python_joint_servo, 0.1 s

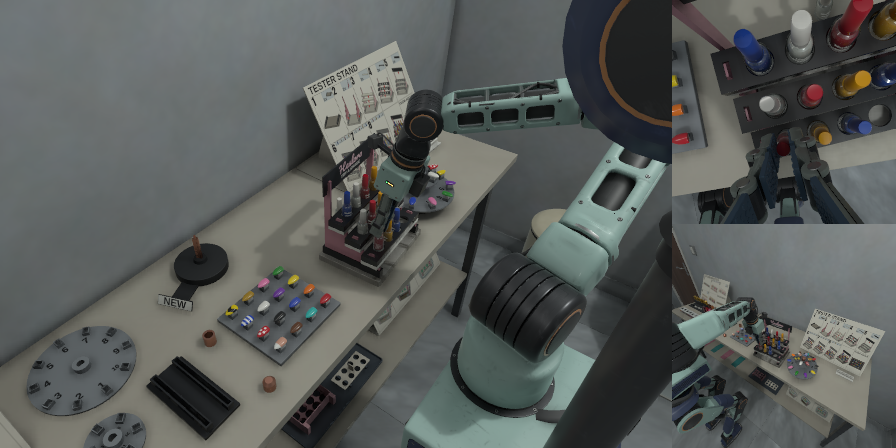R joints -75 -64 -85 130 -71 64 22, 374 -199 133, 23 2 -97, 6 -100 -1, 13. Torso joints 313. Base. Camera -22 472 796, 46 -60 -65, -79 -61 0
arm.servo_j([-1.317, -1.113, -1.480, 2.276, -1.242, 1.121, 0.390])
arm.gripper.move(0.013)
torso.move(0.313)
base.move(0.000, 0.000, 0.000)

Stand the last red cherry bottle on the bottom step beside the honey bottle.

arm.servo_j([-1.325, -1.118, -1.506, 2.282, -1.265, 1.104, 0.398])
arm.gripper.move(0.008)
